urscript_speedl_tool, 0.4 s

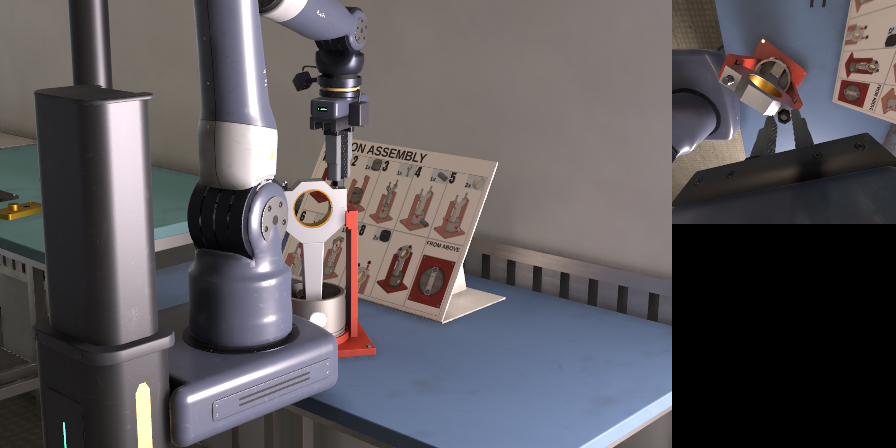R 4 336 1660, -1 100 0, 46 0 89, 24. Base. Camera 624, 0 25 97, 100 0 0

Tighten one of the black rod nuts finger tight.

speedl(in_tool([-0.001, 0.001, 0.006, 0.02, -0.01, -1.66]), a=5)
rq_move(210)
set_base([0.000, 0.000, 0.000])
